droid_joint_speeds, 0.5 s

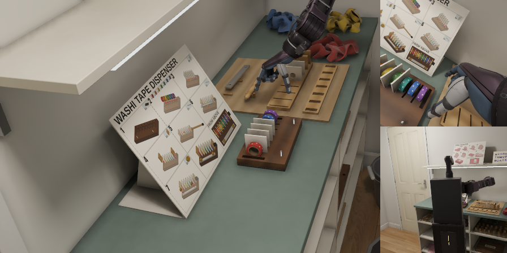R joints 92 45 -107 114 44 -64 106, 534 -107 113, 8 25 -97, 96 -27 1, 58, tips 13 -8 104, 13 87 104, 6 37 62, -8 33 56, -18 33 50. Torso joints 662. Base. Camera 530 1129 785, 18 -83 -53, -98 -12 -14

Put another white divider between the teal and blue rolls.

[0.03, 0.73, -0.13, 0.16, 0.00, 0.36, -0.42, 0.28, 0.000, 0.000, 0.000, 0.000, 0.000, 0.000, 0.000, 0.000, 0.000, 0.000, 0.000, 0.000, 0.000, 0.000, 0.000, 0.000, 0.000, 0.000, 0.000]
